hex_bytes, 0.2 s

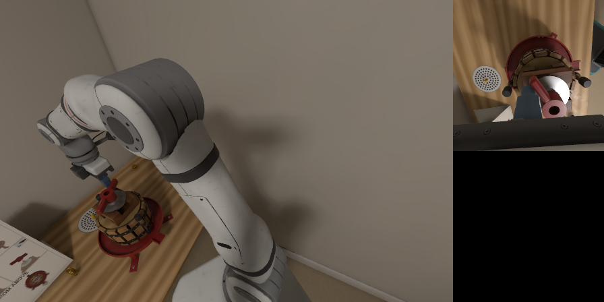R -395 467 343, 0 100 0, 89 0 -45, 0. Base. Camera 765, 0 68 73, 100 0 0

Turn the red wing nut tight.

84D841803800800800FFF800800800
